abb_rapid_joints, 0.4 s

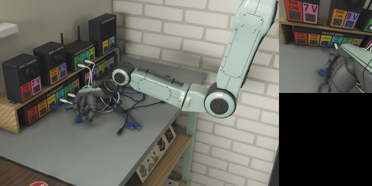R joints -7 3 99 -2 -59 38, 634 97 14, 16 37 -92, 92 -40 0, 12, tips 22 34 129, 23 78 131, 8 52 90, -14 48 79. Torso joints 693. Base. Camera -47 1004 707, 39 -80 -46, -90 -45 2
MoveAbsJ [-6.5,2.9,98.9,-1.6,-58.7,38.3], vmax, fine, tool0;
g_MoveTo 11.6;
Set_thumb [22.3,34.3,128.7];
Set_index [23.3,77.8,130.5];
Set_middle [8.2,52.1,89.8];
Set_ring [-13.7,48.0,79.3];
Set_torso [693.4];
Set_base [0.0,0.0,0.0];

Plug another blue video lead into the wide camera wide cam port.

MoveAbsJ [-6.5,2.8,96.2,-1.6,-55.8,38.4], vmax, fine, tool0;
g_MoveTo 12.1;
Set_thumb [22.3,34.6,128.3];
Set_index [23.2,77.6,130.5];
Set_middle [8.2,52.0,89.8];
Set_ring [-13.7,47.9,79.3];
Set_base [-0.1,0.0,0.0];
